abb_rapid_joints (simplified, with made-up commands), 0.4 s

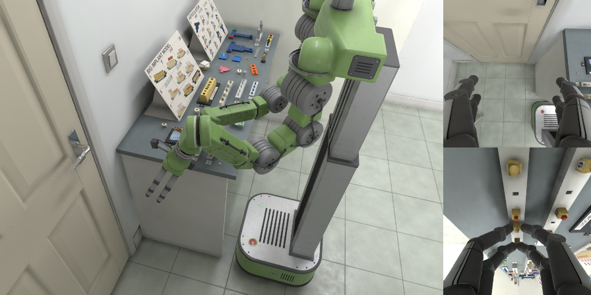R joints -44 0 41 56 84 161 145, 404 -13 41, 0 -50 -87, 100 0 0, 11, tips 18 -13 146, 18 14 147, -18 6 147, -18 -8 147. L joints 47 -11 74 77 128 165 163, 443 460 298, 46 0 -89, 0 -100 0, 126, tips 18 74 147, 18 -74 147, -18 -74 147, -18 74 147. Torso joints 737. Base. Camera 134 1037 1085, 16 -68 -71, -97 -26 3
T_ROB_R: MoveAbsJ [-43.8,0.3,41.3,56.2,84.3,161.1,144.6], v10, fine, tool0;
T_ROB_R: g_MoveTo 11.2;
T_ROB_R: Set_thumb [18.4,-13.3,146.4];
T_ROB_R: Set_index [18.4,13.9,147.4];
T_ROB_R: Set_middle [-18.4,6.5,146.8];
T_ROB_R: Set_ring [-18.4,-8.5,146.7];
T_ROB_L: MoveAbsJ [46.8,-11.1,73.6,77.2,127.6,164.6,162.7], v10, fine, tool0;
T_ROB_L: g_MoveTo 126.1;
T_ROB_L: Set_thumb [18.4,74.0,146.6];
T_ROB_L: Set_index [18.4,-74.1,146.5];
T_ROB_L: Set_middle [-18.4,-74.1,146.5];
T_ROB_L: Set_ring [-18.4,74.1,146.5];
Set_torso [737.3];
Set_base [0.0,0.0,0.0];

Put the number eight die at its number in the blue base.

T_ROB_R: MoveAbsJ [-43.8,0.2,41.8,55.9,84.1,161.4,144.4], v10, fine, tool0;
T_ROB_R: g_MoveTo 0.0;
T_ROB_R: Set_thumb [18.4,-5.9,143.8];
T_ROB_R: Set_index [18.4,0.6,142.3];
T_ROB_R: Set_middle [-18.4,-3.2,141.7];
T_ROB_R: Set_ring [-18.4,0.5,141.9];
Set_base [0.1,0.1,0.0];
